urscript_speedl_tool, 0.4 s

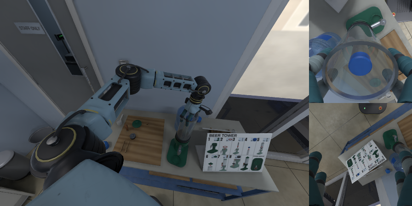R 350 90 24, 0 100 0, -75 0 66, 112, tips 19 -66 131, 19 66 131, -19 66 131, -19 -66 131. L 200 470 383, 0 100 0, -75 0 -67, 76, tips 19 45 131, 19 -47 132, -19 -45 132, -19 44 131. Base. Head 41 42. Camera 865, 0 68 74, 100 0 0

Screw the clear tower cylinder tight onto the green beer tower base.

speedl(in_tool([0.000, 0.000, 0.000, 0.00, 0.00, 0.00]), a=5) # right
rq_move(0) # right
set_thumb([0.000, 0.000, 0.000]) # right
set_index([0.000, 0.000, 0.000]) # right
set_middle([0.000, 0.000, 0.000]) # right
set_ring([0.000, 0.000, 0.000]) # right
speedl(in_tool([0.000, 0.001, 0.001, 0.00, 0.00, -0.03]), a=5) # left
rq_move(70) # left
set_thumb([0.001, 0.060, 0.003]) # left
set_index([0.000, -0.085, 0.006]) # left
set_middle([0.000, -0.084, 0.008]) # left
set_ring([0.000, 0.079, 0.008]) # left
set_base([0.000, 0.000, 0.000])
set_head([0.00, 0.00])
